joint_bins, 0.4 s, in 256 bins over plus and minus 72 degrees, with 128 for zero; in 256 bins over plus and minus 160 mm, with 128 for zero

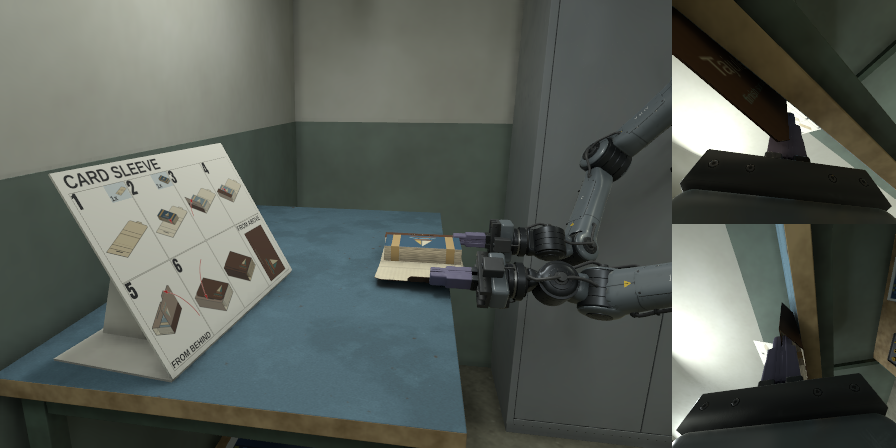R joints 37 27 -98 74 70 -28 -38, 605 -158 25, 100 0 0, 0 2 -100, 0. L joints 25 15 -62 66 50 -9 67, 664 131 34, 100 1 0, -1 86 -51, 0. Torso joints 458. Base. Camera 704 993 359, 17 -95 -26, -99 -17 0

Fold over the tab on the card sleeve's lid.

128 128 128 128 128 128 128 0 134 127 116 121 134 123 87 0 128 128 128 128
